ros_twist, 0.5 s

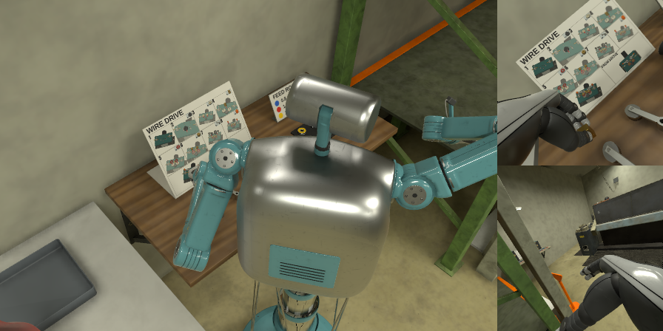R 394 -464 422, 80 -30 -52, -38 -92 -4, 96, tips 15 -12 123, 21 106 124, 4 106 125. L 229 405 115, 6 -7 -100, -63 -78 2, 8, tips 16 -34 124, 24 -56 126, 6 -58 125. Base. Camera -844 -10 1461, 66 15 -73, 22 -98 0

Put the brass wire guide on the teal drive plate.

right_twist: {linear: {x: 0.000, y: 0.000, z: 0.000}, angular: {x: 0.00, y: 0.00, z: 0.00}}
right_gripper: {position: 0.096}
right_thumb: {thumb_x: 0.000, thumb_y: 0.000, thumb_z: 0.000}
right_index: {index_x: 0.000, index_y: 0.000, index_z: 0.000}
right_middle: {middle_x: 0.000, middle_y: 0.000, middle_z: 0.000}
left_twist: {linear: {x: 0.162, y: -0.153, z: 0.049}, angular: {x: -0.01, y: 0.01, z: 0.13}}
left_gripper: {position: 0.000}
left_thumb: {thumb_x: 0.000, thumb_y: 0.000, thumb_z: 0.000}
left_index: {index_x: 0.000, index_y: 0.000, index_z: 0.000}
left_middle: {middle_x: 0.000, middle_y: 0.000, middle_z: 0.000}
cmd_vel: {linear: {x: 0.000, y: 0.000}, angular: {z: 0.000}}
